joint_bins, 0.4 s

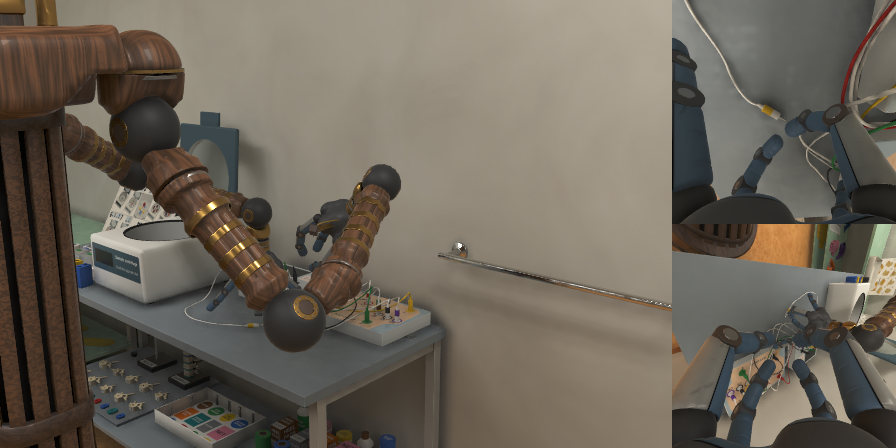R joints 85 45 -79 121 93 -96 -10, 516 -253 270, 0 71 -71, 71 49 50, 44, tips 0 -32 179, 32 0 179, 0 32 179, -32 0 179. L joints 31 65 -106 103 62 -80 -64, 573 20 43, 1 -1 -100, 78 62 0, 11, tips 0 16 163, 143 0 160, 0 -15 163, -145 0 158. Torso joints 432. Base. Camera -650 -1413 755, 71 66 -24, 68 -73 -1

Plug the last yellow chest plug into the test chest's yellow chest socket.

128 128 128 128 128 128 128 58 128 128 128 128 128 128 128 128 128 128 128 128 127 124 124 123 123 132 131 15 128 128 128 128 128 128 128 128 128 128 128 128 129 128 128 128
